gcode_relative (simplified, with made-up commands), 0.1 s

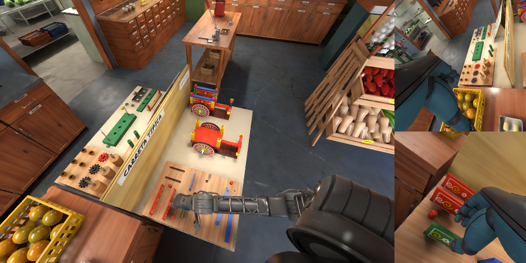R 348 -93 956, -1 0 -100, 91 42 0, 32, tips 15 23 125, 24 70 125, 6 71 125, -10 40 66. L 420 401 1542, 0 0 -100, -88 47 0, 96, tips 15 12 123, 21 -106 124, 4 -106 125, -13 -107 122. Base. Head -48 55. Camera 209 -54 1805, 39 -43 -81, -74 -67 0

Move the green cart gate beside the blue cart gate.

T1 G91 G1 X-0.4 Y-0.5 Z-4.9 A-0.2 B0.2 C0.0 S21.5
